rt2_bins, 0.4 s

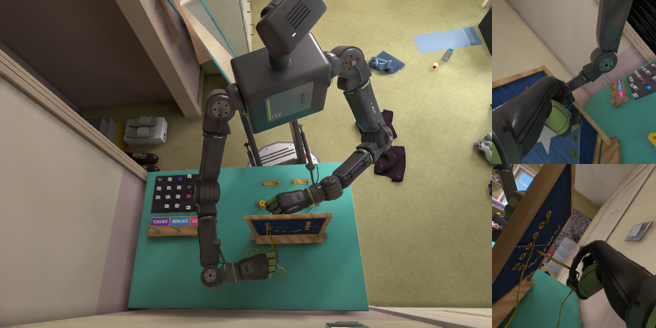R 528 -212 194, 3 74 -67, 12 67 74, 0, tips 20 38 106, 21 52 108, 7 45 63, -10 43 56, -22 41 51. L 372 -174 205, 5 -71 -70, 6 70 -71, 5, tips 18 -32 107, 18 -62 108, 6 -43 74, -10 -40 66, -21 -39 60. Base. Camera 636 -207 1206, -42 0 -91, 30 94 -14

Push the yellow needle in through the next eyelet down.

0 122 130 129 128 124 122 255 128 128 128 128 128 128 128 128 128 128 128 128 128 128 128 128 128 128 128 128 128 241 128 128 128 128 128 128 128 128 128 128 128 128 128 128 128 128 128 128
